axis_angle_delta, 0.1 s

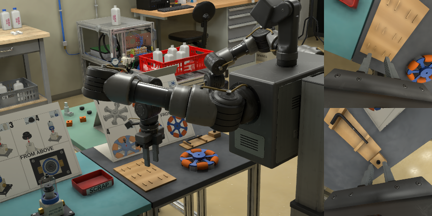R 561 -197 899, 0 0 -100, 85 -53 1, 27. L 429 266 931, 0 0 -100, 19 -98 0, 37. Base. Camera -805 1187 1697, 73 -58 -34, -64 -77 -5

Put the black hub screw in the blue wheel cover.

right position: 0.1 0.0 -0.8; rotation: -0.28 0.79 -0.55 0.1
left position: 0.0 0.0 0.0
base: 0.0 0.0 0.0
